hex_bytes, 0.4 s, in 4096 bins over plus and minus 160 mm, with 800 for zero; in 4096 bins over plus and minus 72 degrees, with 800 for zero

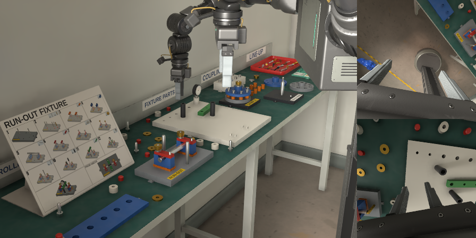R 3 653 1928, 0 100 0, 24 0 97, 38. L 110 339 1150, 0 100 0, 2 0 100, 110. Base. Camera 781, 0 37 93, 100 0 0

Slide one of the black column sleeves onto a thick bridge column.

83EB508E77F87FE83CA817FF8047FF800800800000800800800
